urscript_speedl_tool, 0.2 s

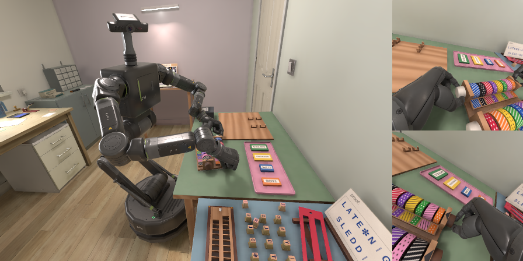R 107 507 619, -2 97 26, 100 0 6, 1, tips 15 35 125, 16 58 126, 7 44 75, -10 40 66, -22 39 59. L 88 508 880, 7 65 -76, -100 0 -9, 13, tips 16 -28 124, 15 -68 125, 7 -45 63, -10 -43 56, -22 -41 51. Base. Camera 547, -3 46 89, 100 6 0

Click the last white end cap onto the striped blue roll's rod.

speedl(in_tool([0.000, 0.000, 0.000, 0.00, 0.00, 0.00]), a=5) # right
rq_move(255) # right
set_thumb([0.003, 0.000, -0.006]) # right
set_index([0.000, 0.000, 0.000]) # right
set_middle([0.000, 0.000, 0.000]) # right
set_ring([0.000, 0.000, 0.000]) # right
set_little([0.000, 0.000, 0.000]) # right
speedl(in_tool([0.000, 0.000, 0.000, 0.00, 0.00, 0.00]), a=5) # left
rq_move(222) # left
set_thumb([-0.005, 0.064, 0.015]) # left
set_index([-0.009, -0.064, 0.015]) # left
set_middle([0.000, 0.000, 0.000]) # left
set_ring([0.000, 0.000, 0.000]) # left
set_little([0.000, 0.000, 0.000]) # left
set_base([0.000, 0.000, 0.00])
